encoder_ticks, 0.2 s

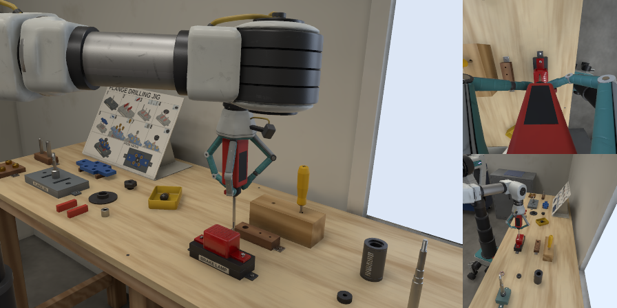R joints 92 53 -98 125 86 -83 -88, 482 -187 172, 0 0 -100, -94 33 1, 26, tips 0 -19 167, 18 10 167, -17 9 167. Torso joints 476. Base. Camera -68 -851 567, 60 74 -32, 78 -62 2
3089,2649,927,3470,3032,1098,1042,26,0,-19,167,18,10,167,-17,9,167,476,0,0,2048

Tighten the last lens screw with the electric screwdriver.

3069,2672,916,3456,3006,1113,1008,11,0,-4,158,0,0,156,1,0,156,476,0,0,2048
